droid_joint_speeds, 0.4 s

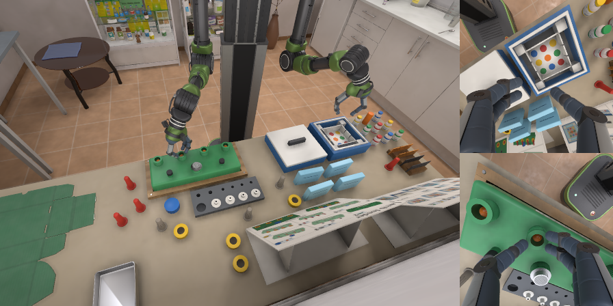R joints 10 -3 105 -23 -69 -144, 487 -336 101, 0 0 -100, -72 70 0, 26, tips 0 -22 146, 12 23 147, -12 21 147. L joints 20 -6 129 -29 -93 -141, 397 390 217, 0 0 -100, 37 93 0, 44, tips 0 31 145, 12 -30 147, -12 -30 147. Torso joints 773. Base. Camera 1077 -209 814, -62 9 -78, 9 99 4

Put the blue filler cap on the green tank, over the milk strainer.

[0.01, 0.03, 0.01, 0.01, -0.03, -0.01, 0.75, 0.000, -0.012, 0.000, 0.000, 0.004, 0.000, 0.000, 0.012, 0.000, 0.00, 0.00, 0.00, 0.00, 0.00, 0.00, 0.65, 0.000, 0.000, 0.000, 0.000, 0.000, 0.000, 0.000, 0.000, 0.000, 0.000, 0.000, 0.000, 0.000]
